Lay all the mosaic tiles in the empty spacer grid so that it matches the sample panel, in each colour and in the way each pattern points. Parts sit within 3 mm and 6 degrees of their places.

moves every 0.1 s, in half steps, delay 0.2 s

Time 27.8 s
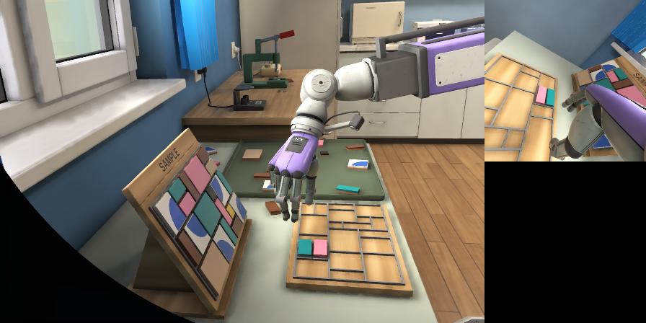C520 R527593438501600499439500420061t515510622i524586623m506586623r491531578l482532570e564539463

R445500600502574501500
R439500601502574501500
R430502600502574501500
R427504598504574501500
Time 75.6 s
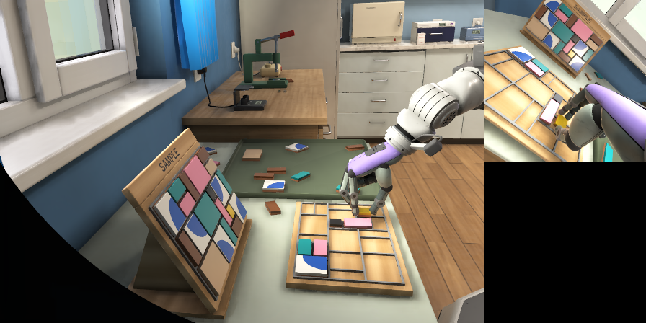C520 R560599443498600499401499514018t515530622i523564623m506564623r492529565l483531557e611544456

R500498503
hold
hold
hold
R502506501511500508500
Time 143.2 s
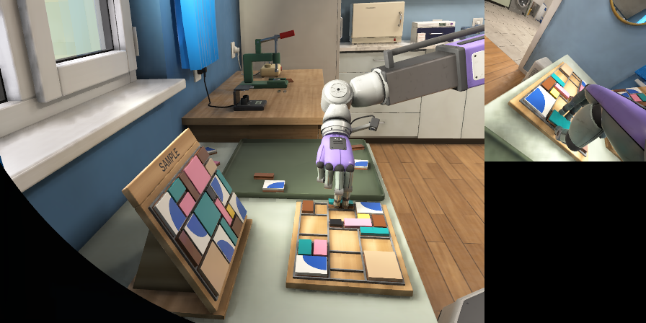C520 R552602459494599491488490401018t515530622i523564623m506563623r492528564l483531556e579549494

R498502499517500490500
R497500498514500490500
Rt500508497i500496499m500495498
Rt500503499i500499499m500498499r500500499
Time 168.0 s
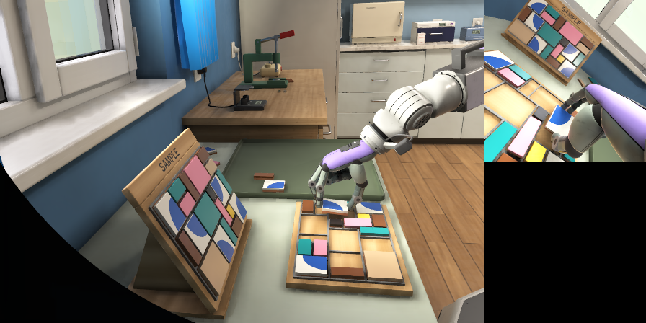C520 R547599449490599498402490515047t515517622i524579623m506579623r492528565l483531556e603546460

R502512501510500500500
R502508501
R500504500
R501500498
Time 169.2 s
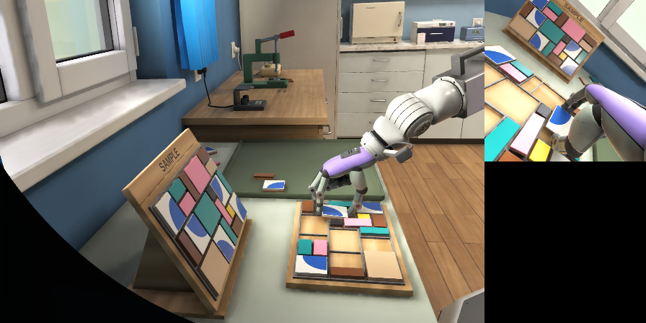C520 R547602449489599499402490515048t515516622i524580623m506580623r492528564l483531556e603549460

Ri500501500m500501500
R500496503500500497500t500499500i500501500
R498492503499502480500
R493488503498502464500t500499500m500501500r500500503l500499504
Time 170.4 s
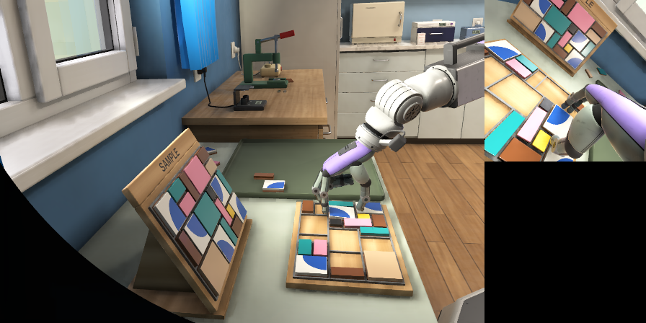C520 R551600449507600499401508515053t515514622i524582623m506582623r492530575l482532568e598544459

R502498501
hold
R502496501
R502484501
R501472506
R493462524500494500500
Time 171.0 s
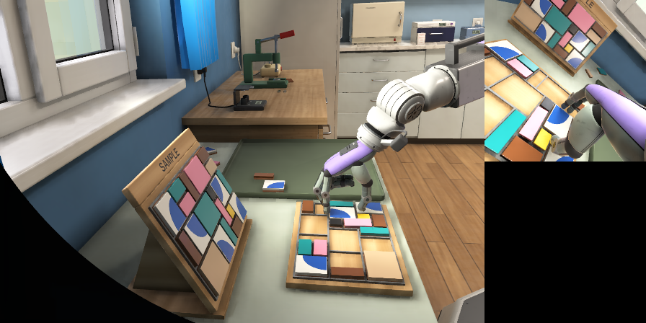C520 R551600448508600499402508516053t515514622i524582623m506582623r492531578l482532570e598543459

R484462547500488500500t500497500i500502500m500502500
R474466572499484502500t500496500i500503500m500504500
R468476588500480503500i500503500
R463482601500476503500m500502500
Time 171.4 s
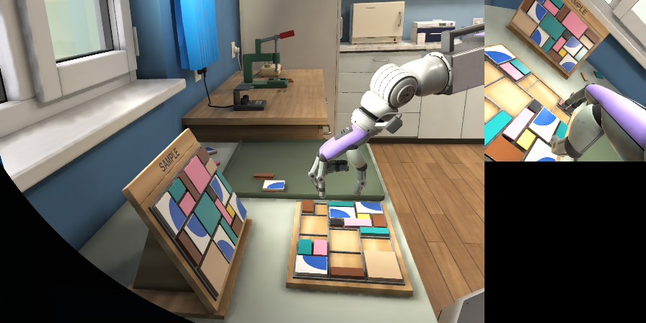C520 R549593454508600499401508510056t515512622i524583623m506583623r492531578l482532570e597538464

R463486606500474503500
R462490607500474503500
R461492609499476504500
R459494611499476504500
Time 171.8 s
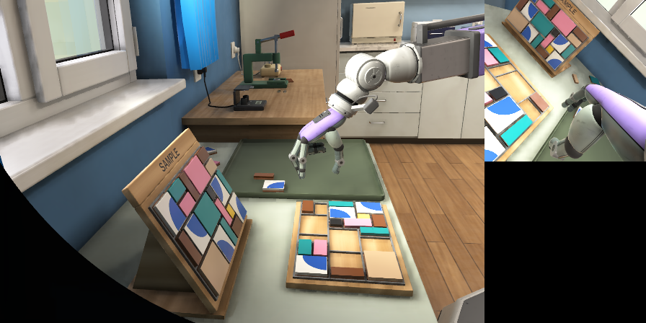C520 R541589475506600500400506492061t515510622i524586623m506586623r492531578l482532570e591535483

R459496615500474503500
R459498615500472503500
R458500620500472503500
R457502624499470504500
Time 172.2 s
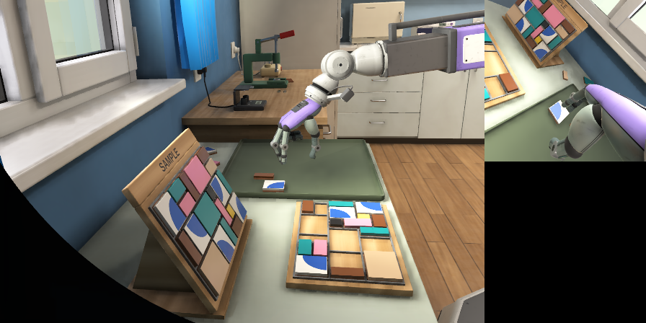C520 R532589498504600501403504474061t515510622i524586623m506586623r492531578l482532570e582535506

R457504621498470503500
R459508611499474502500
R463512601500478503500
R473514581500482503500
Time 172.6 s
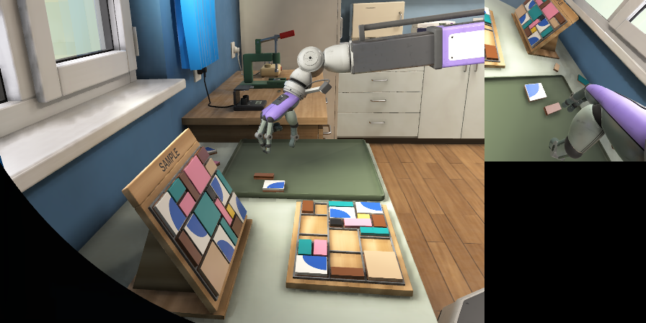C520 R522590523502600500411502454061t515510622i524586623m506586623r492531578l482532570e571536531

R480514560500486503500
R489512536500492500500
R496508517500496500500
R500504507
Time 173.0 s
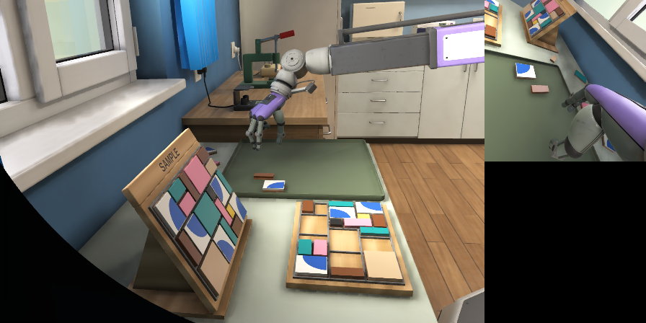C520 R516593538500600500417500444061t515510622i524586623m506586623r492531578l482532570e562539549

hold
hold
hold
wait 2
R501498498
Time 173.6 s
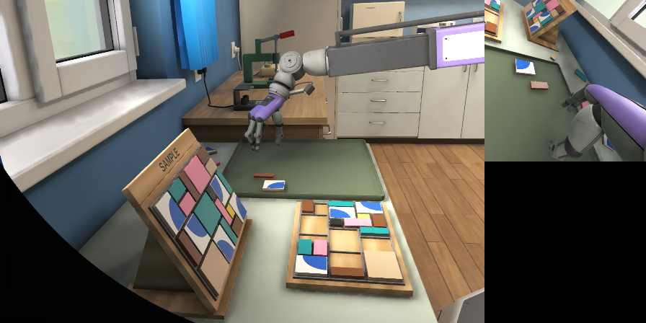C520 R516594539501600500418501443061t515510622i524586623m506586623r492531578l482532570e560541551

R502498497
hold
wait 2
B503498500
B512494500
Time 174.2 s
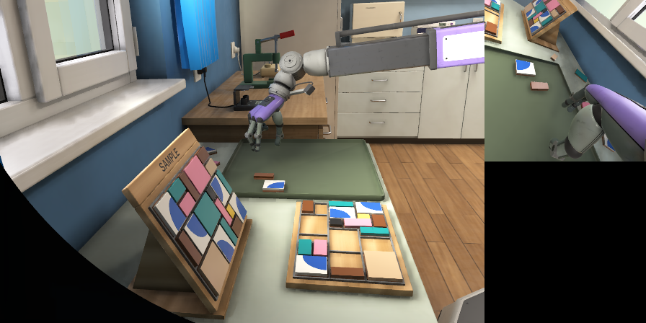C520 R516594539501600500418501443061t515510622i524586623m506586623r492531578l482532570e560541551

B524489500
B537483500
R498502503 B547478500
B553475500
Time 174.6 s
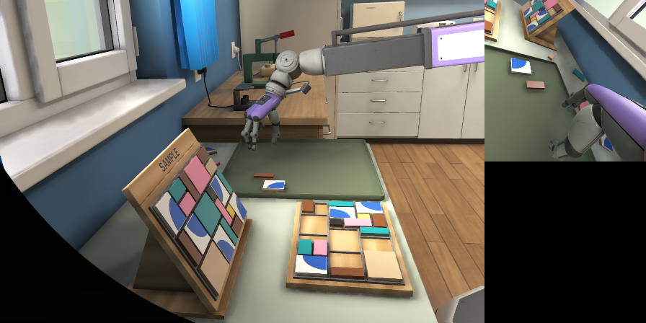C520 R512594541500600500418500443061t515510622i524586623m506586623r492531578l482532570e556541553

B555474500
B555474500
B551476500
B543480500
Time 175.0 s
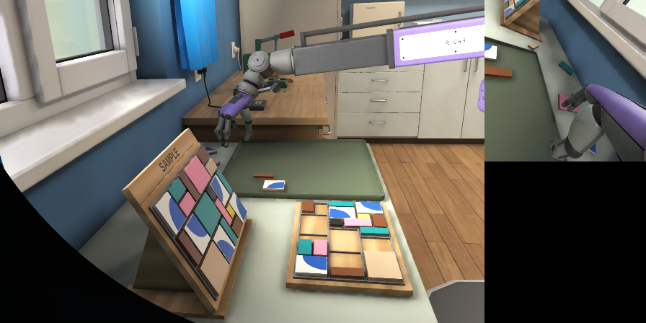C520 R491594552501600500418501443061t515510622i524586623m506586623r492531578l482532570e536541564

B532485500
B520491499
hold
hold
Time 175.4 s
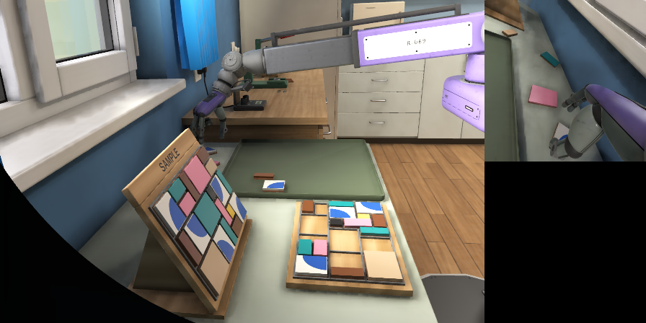C520 R473594562501600500418501443061t515510622i524586623m506586623r492531578l482532570e518540574

hold
hold
hold
hold
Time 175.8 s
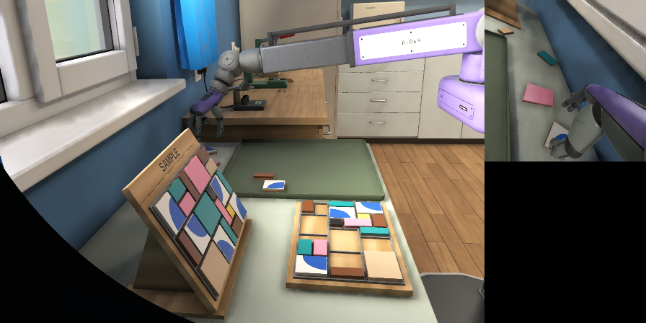C520 R472594563501600500418501443061t515510622i524586623m506586623r492531578l482532570e516540575

hold
R499502509500498500500
R495510521500494500500
R491520530499492502500
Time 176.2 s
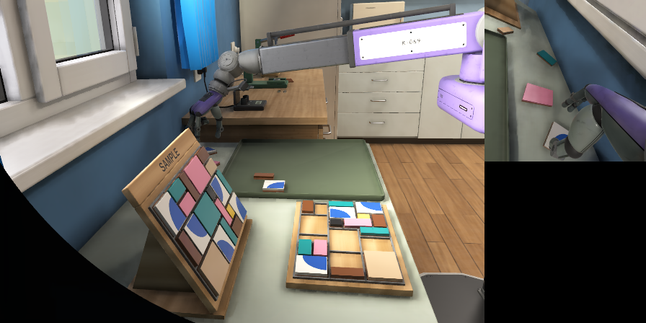C520 R471594563501600500418501443061t515510622i524586623m506586623r492531578l482532570e516541575

R492526533499492502500
R494524525
R498514513500496500500
R499504504
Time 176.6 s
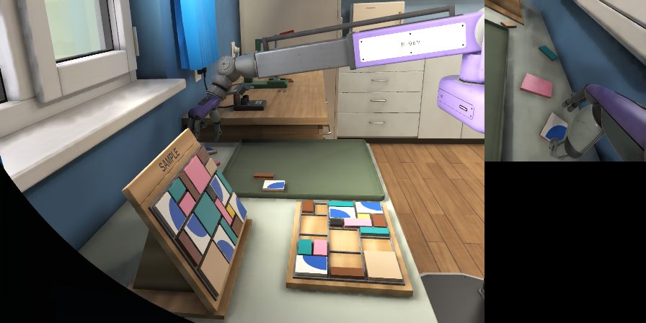C520 R470598569500600500421500439061t515510622i524586623m506586623r492531578l482532570e513544581

hold
hold
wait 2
R503514500
R503530500502502501500
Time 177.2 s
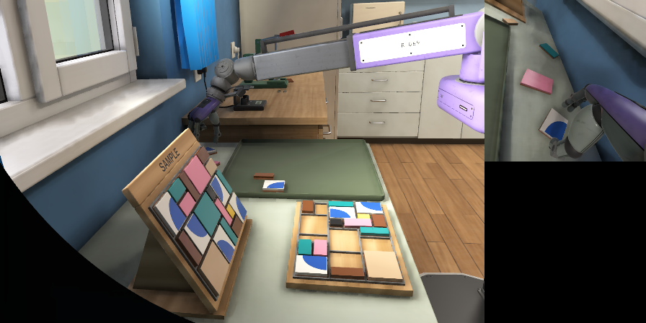C520 R469600571500600500422500438061t515510622i524586623m506586623r492531578l482532570e512546583

R500532500
R500520500
hold
hold
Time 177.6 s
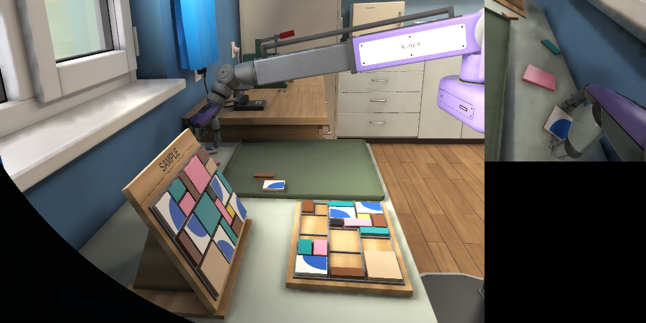C520 R469605570500600501421500438061t515510622i524586623m506586623r492531578l482532570e512551583

Rt500501500m500498500
Rt500504500i500496500m500495500
Rt500508500i500493500m500492500
Rt500510500i500490500m500495500
Ri500497500m500495500
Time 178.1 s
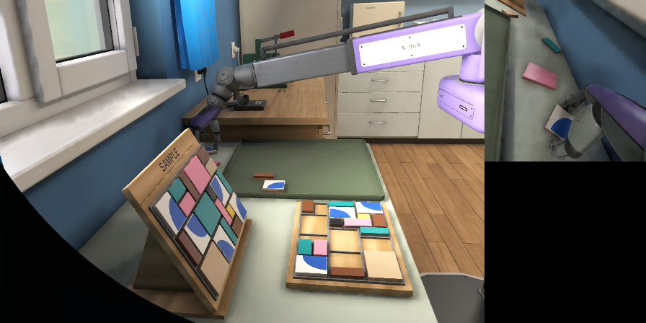C520 R469606570500600501421500438058t515511622i524585623m506584623r492531578l482532570e512551583

Rt500496500i500502500m500499500
R502500501t501501499i500500499m500497499r500500499
Rt501506499i499497500m500495499r500499496l501500497
Rt501510499i499495500m500494499l502499496
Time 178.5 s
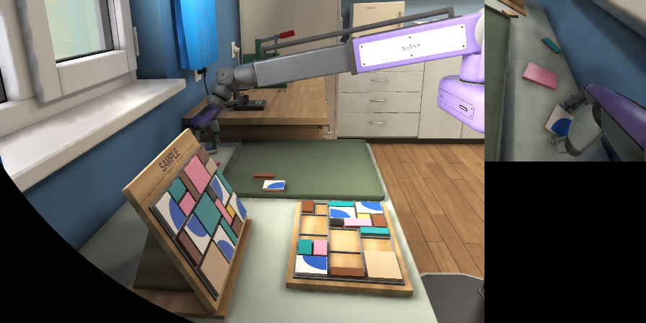C520 R469606570500600501421500438049t515515622i524580623m506579623r492531578l482532570e512551583

R503498500r500499496
R503496500t500511498i500494499m500491498r500499496l502499496
Rt500512498r500499496l501499496
R502494501r500499496l501499496
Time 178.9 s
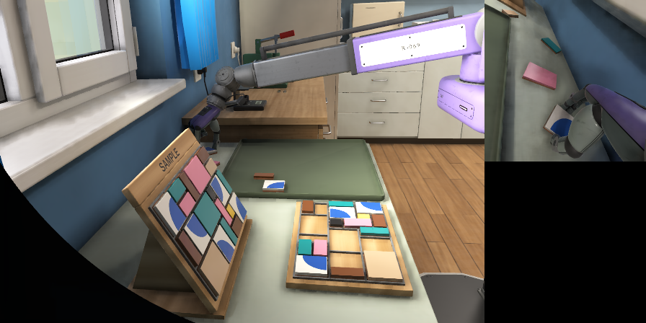C520 R469606571500600501421500438047t515516622i523578623m506578623r492530575l483531567e512551583

R502492501m499492499r500499496l501499496
R502488501r500499496l501500497
R501480498r500499496
R501474498r500499496l500501499
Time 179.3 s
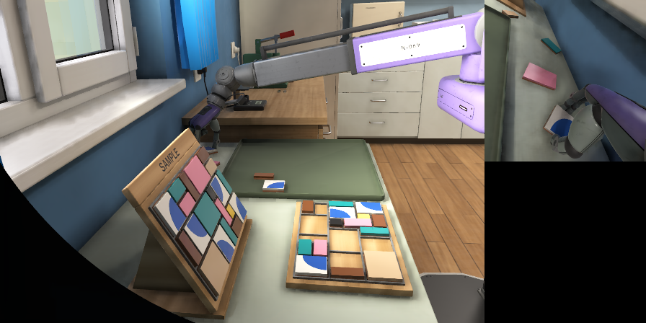C520 R469606571500600501421500438047t515515622i524577623m507577623r492529571l484530562e512551583

R503470500
R502470501m500492498r499500497l500501499
R502478501
hold
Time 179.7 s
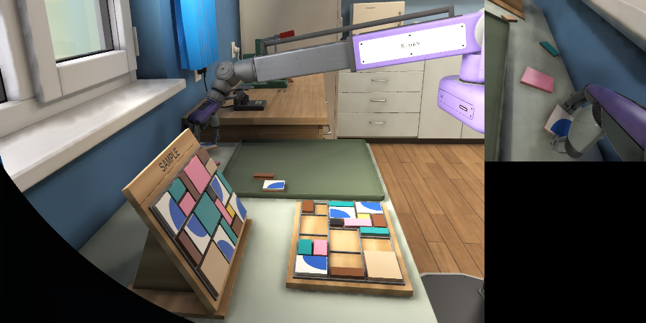C520 R469601570500600501421500438046t515515622i524577622m506577623r493528567l483530559e512547582

Rr500501497l500500499
hold
R503496500
R507492490
R513486475500496500500
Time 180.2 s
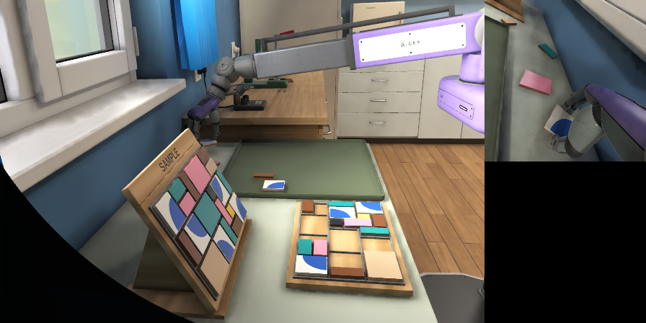C520 R469599570500600501421500438046t515515622i524577622m506577623r492529564l483531556e512545583

R523482453500492500500
R532482432500490500500
R544484409501488498500
R551486392501486498500
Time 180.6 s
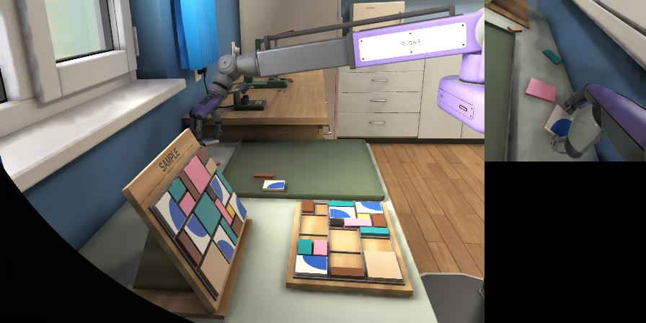C520 R472597564500600501423500436046t515515622i524577622m506577623r492529564l483531556e514543578

R557488379501484498500
R558490375501482498500
R560492371501482498500
R560494371501482498500
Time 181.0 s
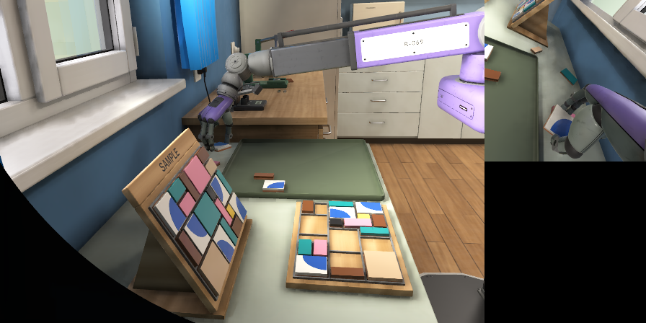C520 R483594541500600502431502428046t515515622i524577622m506577623r492529564l483531556e523540561

R562494370503482500500
R559494373503482500500
R560494371501482498500
R560496371501482498500
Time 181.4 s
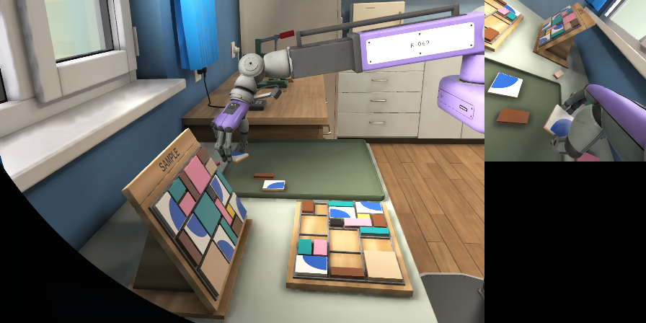C520 R495593514500600505440504420046t515515622i524577622m506577623r492529564l483531556e533539539

R560496371501482498500
R559498373501484498500
R558498372500484500500
R559500370500482500500
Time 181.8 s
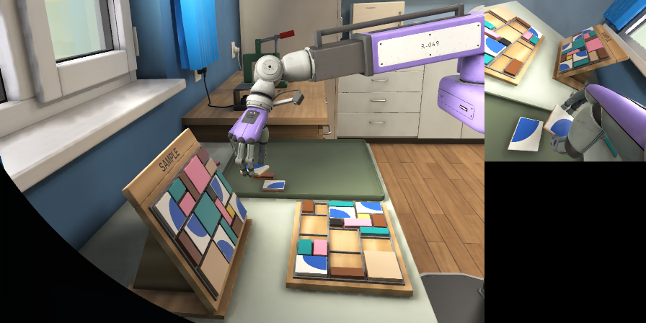C520 R508593487500600507451507413046t515515622i524577622m506577623r492529564l483531556e542538516

R559500373500482500500
R559500373501482498500
R559502373501482498500
R559502370500482500500
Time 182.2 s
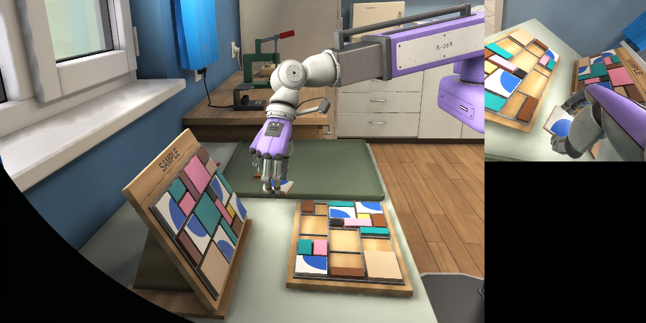C520 R519593463499600509461508408046t515515622i524577622m506577623r492529564l483531556e551538494

R560504371500482500500
R558506375500484500500
R554508381500484500500
R548510392500486500500
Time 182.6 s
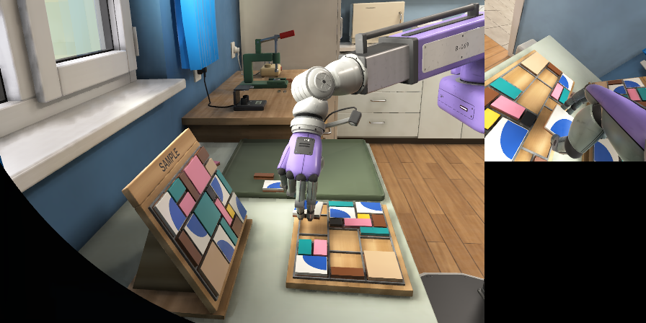C520 R533594434498599511474510404046t515515622i524577622m506577623r492529564l483531556e558538472

R538512417500488500500
R529514437500490500500
R516512463
R508508481
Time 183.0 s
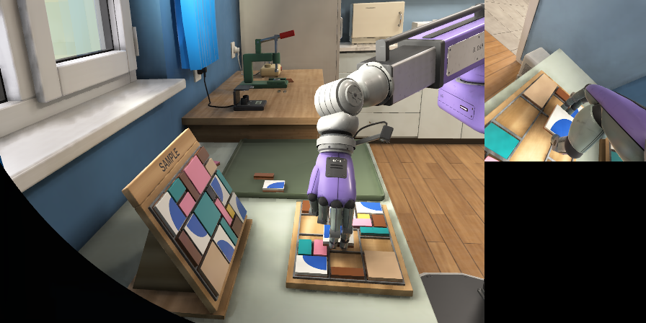C520 R543597413497599512484512402046t515515622i524577622m506577623r492529564l483531556e564540453

R503504495
hold
hold
hold
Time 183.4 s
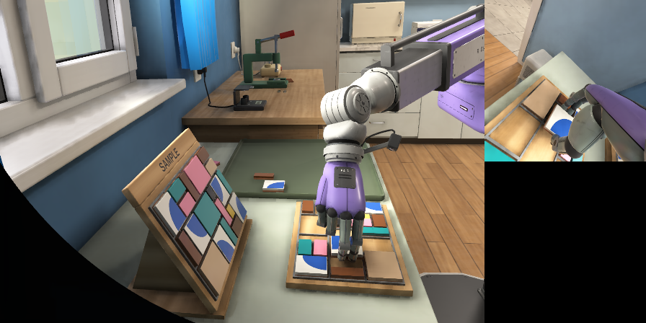C520 R545599409497599512485511402046t515515622i524577622m506577623r492529564l483531556e565542448

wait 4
R500498503
hold
hold
hold
R500496503
R500494503
hold
hold
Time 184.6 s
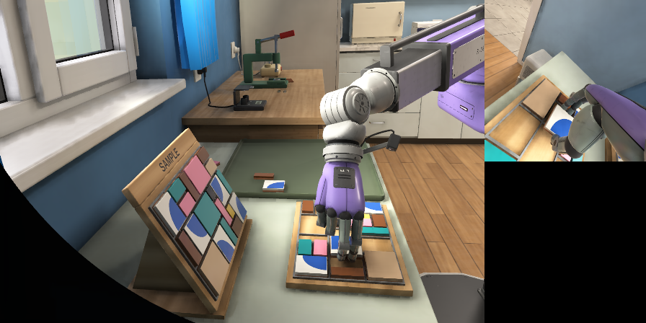C520 R544599410497599512485511402046t515515622i524577622m506577623r492529564l483531556e565542448

hold
R500504500502500504500
R500510500503498507500
R500512500503500507500
R500508500
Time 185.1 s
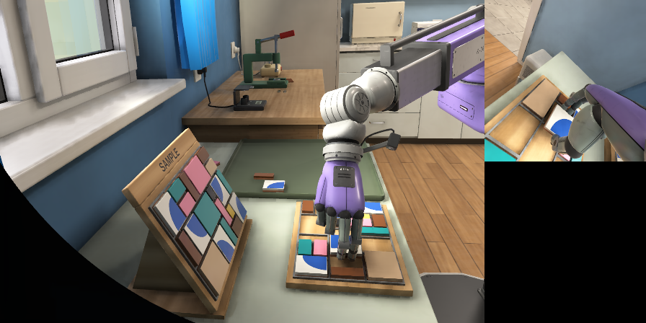C520 R544599410496599512485512402046t515515622i524577622m506577623r492529564l483531556e566542448

R502504501
R504500501498500499500
R503500502499500494500
R499500502498498489500
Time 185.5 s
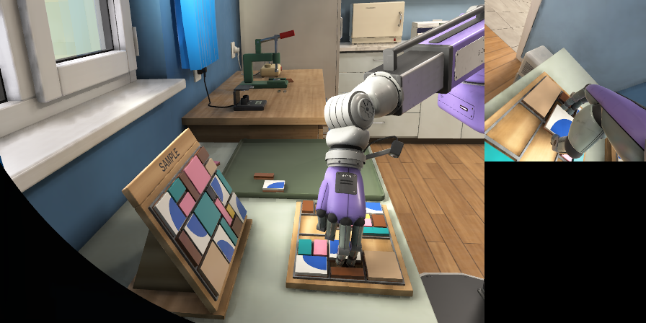C520 R544601409493599514485512402046t515515622i524577622m506577623r492529564l483531556e567544447

hold
R499498502t499510498i500497500m500494498
R500498503t500503500i500499500m500498500r500500499
Rt500499500i500501500m500501500r501500500
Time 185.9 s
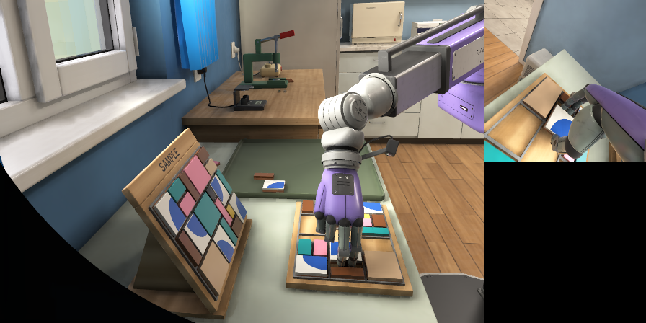C520 R544602409498599513486512402046t515515622i524577622m506577623r492529564l483531556e564544448

Rr499500500
Rt500499500i500501500m500501500r499500500
R502498501i500501500m500501500
Rt500497500i500503500m500502500
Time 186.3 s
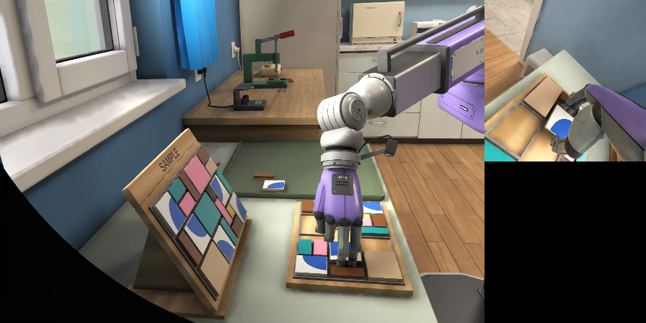C520 R544602409498599512486512402049t515514622i524578623m506578623r493529564l483531556e564544448

Rt500498500
Rm500503500r500500503l500500502
Rt500501500r500501505l500500505
R500496503497502500500r500501505
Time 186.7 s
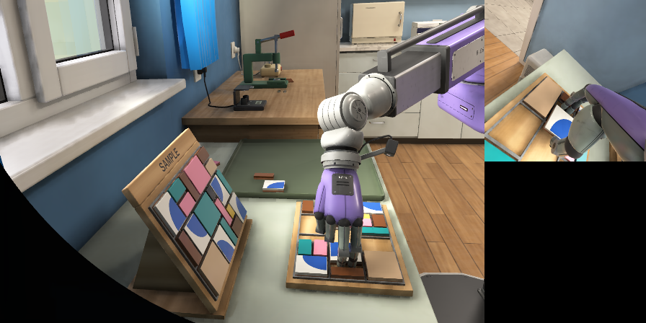C520 R544602409498599512486512402054t515511622i524581623m506580623r492529564l482531556e564544448

R501492506481502499500r500501504
R501488508468502497500r500501503l500500502
R499488502472502498500r500501503l500500502
R497494493r499501506l500502507
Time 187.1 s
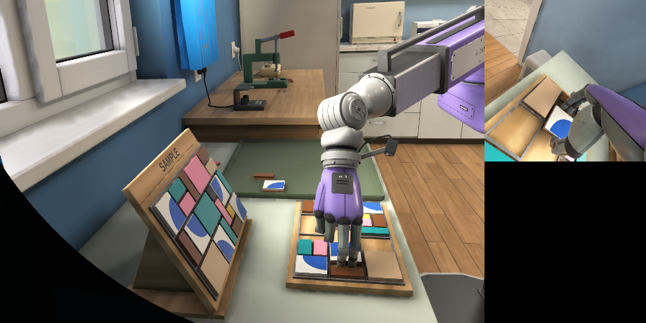C520 R544601409498600508485507401054t514512622i524581623m506582623r492530570l482531561e564545450

R498500486r499501506l500502507
R499498484l500501506
R499498487l500501502
R499498492l500500502
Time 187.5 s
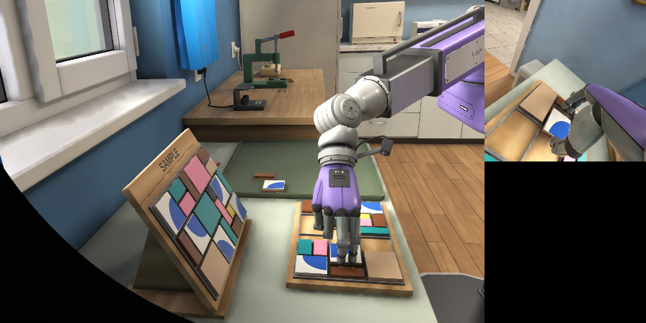C520 R544600408499600496485496401054t514512622i524581623m506582623r491531576l482532567e564546454

hold
hold
hold
R502488501
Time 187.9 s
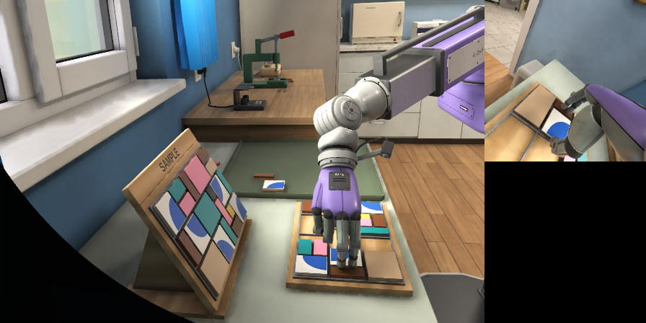C520 R544600406500600496485496401054t514512622i524581623m506582623r491531578l482532570e563546452

R500480503
R503478507492500501500
R502484511485500504500
R502494511486500502500
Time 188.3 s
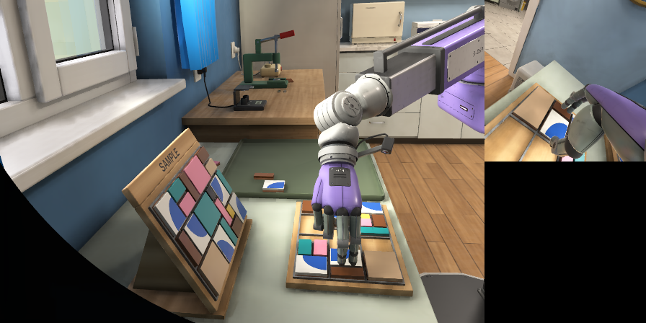C520 R544598406499600496485496401054t514512622i524581623m506582623r491532578l482532570e564545452

R503502507492500501500
R500504503
hold
hold
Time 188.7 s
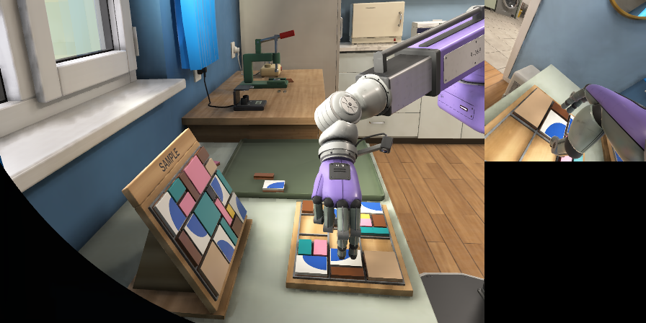C520 R544597407498599487485487402054t514512622i524581623m506582623r491532578l482532570e565546457

hold
R502506501
R500514500
R500514500
hold
